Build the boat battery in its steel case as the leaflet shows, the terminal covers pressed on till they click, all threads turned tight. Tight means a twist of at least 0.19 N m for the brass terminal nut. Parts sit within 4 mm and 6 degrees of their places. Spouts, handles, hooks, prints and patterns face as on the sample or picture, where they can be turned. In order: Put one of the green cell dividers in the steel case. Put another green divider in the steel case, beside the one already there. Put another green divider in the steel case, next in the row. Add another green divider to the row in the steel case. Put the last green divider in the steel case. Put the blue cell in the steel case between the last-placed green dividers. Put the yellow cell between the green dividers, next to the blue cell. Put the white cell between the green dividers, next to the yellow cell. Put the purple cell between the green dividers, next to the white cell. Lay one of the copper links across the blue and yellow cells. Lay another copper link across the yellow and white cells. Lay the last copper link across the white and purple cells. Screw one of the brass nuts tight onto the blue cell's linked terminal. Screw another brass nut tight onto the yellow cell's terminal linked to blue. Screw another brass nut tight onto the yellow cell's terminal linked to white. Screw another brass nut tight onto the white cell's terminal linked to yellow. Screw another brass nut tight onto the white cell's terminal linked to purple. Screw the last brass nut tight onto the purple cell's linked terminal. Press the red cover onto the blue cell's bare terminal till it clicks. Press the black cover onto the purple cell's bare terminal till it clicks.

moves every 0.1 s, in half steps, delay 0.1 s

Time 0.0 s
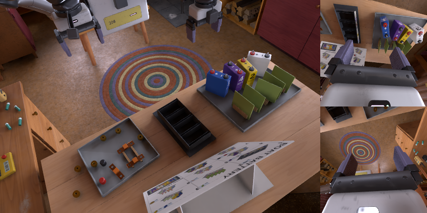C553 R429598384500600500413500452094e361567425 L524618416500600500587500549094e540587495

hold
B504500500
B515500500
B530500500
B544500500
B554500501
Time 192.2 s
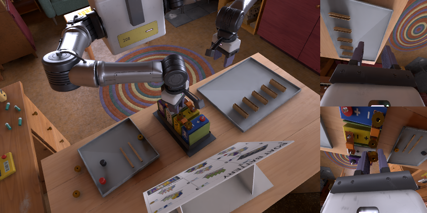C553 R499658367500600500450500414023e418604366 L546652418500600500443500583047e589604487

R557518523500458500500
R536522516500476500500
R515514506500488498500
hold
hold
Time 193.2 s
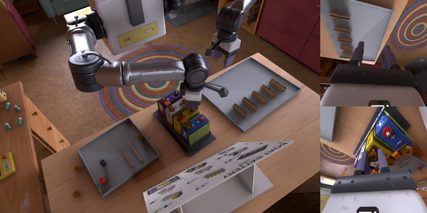C553 R513664372500600500482500402023e431610369 L546652418500600500443500583047e589604487

R500512500500530500500
R500504500500558500500
R500502500500586500500e504488503
R500502500500604500500
R500502500500612500500
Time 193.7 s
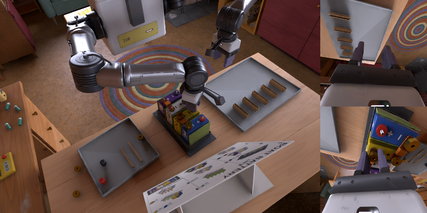C553 R513667372500600500445500416023e432609369 L546652418500600500443500583047e589604487

R500502500500612500500e503480507
R500502500502612500500
R500502500502614500500
R500502500500614500500
R500502500500614500500
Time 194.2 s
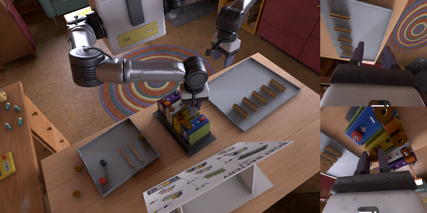C553 R512667372500600500400500505023e432605370 L546652418500600500443500582047e589604487

R500502500500614500500e505476509
R500502500500612500500
R500502500500612500500
R500502500500614500500
R500502500500614500500
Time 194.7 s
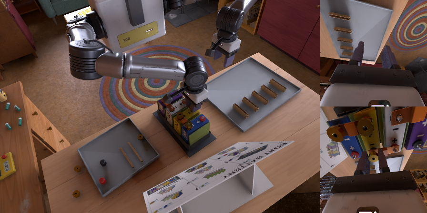C553 R512667372500600500454500589023e433600372 L546652418500600500443500582047e589604487

R500502500500612500500e510474514
R500502500500612500500
R500502500500614500500
R500502500500614502500
R500502500502612500500
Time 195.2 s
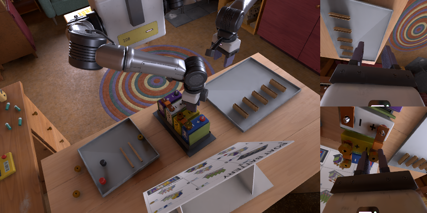C553 R512667372500600500554500584023e435594375 L546652418500600500443500583047e589604487

R500502500500612500500e513472518
R500502500500610500500
R500502500500596500500
R500502500500576500500e505496505
R500502500500544500500
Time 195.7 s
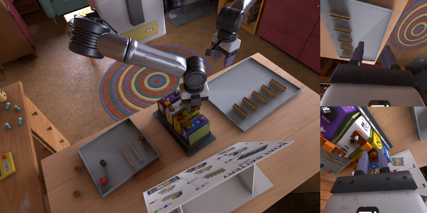C553 R512667372500600500600500501023e438587380 L546652418500600500443500583047e589603487

hold
hold
hold
R500502500500500500510
R500502500500500500507
hold
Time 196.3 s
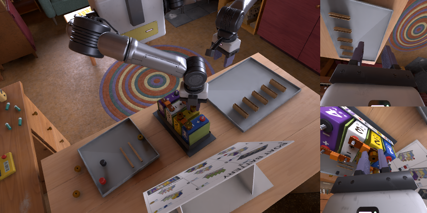C553 R512667372500600500598500481023e438587380 L546652418500600500443500583047e589604487

hold
hold
hold
R500498500500484500500
R500500500500456500500
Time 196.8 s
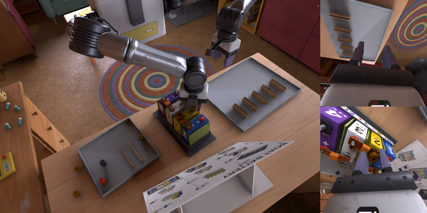C553 R512667372500600500598500481030e438587379 L546652418500600500443500583047e589604487

R500500500500426500500
R500500500500404500500
R500498498500392500500
R500500500500388500500
R500500500500386500500
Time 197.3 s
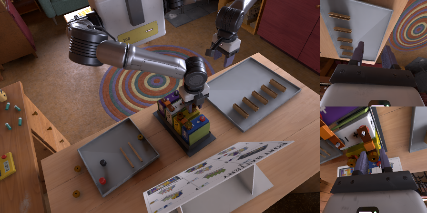C553 R512667372500600500582500557030e435594375 L546652418500600500443500583047e589604487

R500500500500386500500
R500500500500388500500
R500500500500388500500e495520491
R500502500500386500500
R500500500500386500500
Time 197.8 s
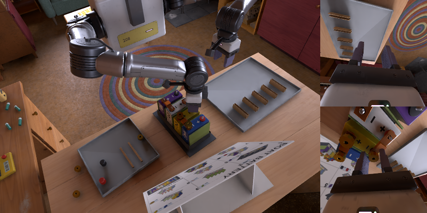C553 R512667372500600500502500600030e434600372 L546652418500600500443500583047e589604487

R500500500500386500500e495516493
R500500500500388500500
R500500500500388500500
R500500500500388500500
R500500500500388500500
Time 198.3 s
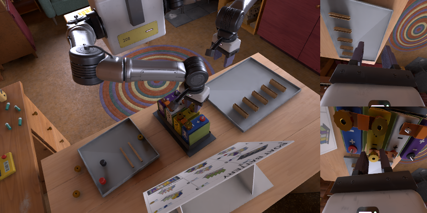C553 R512667372500600500414500551030e432605370 L546652418500600500443500583047e589604487

R500500500500388500500e499514496
R500500500500386500500
R500500500500386500500
R500502500500386500500e498510498
R500500500500388500500
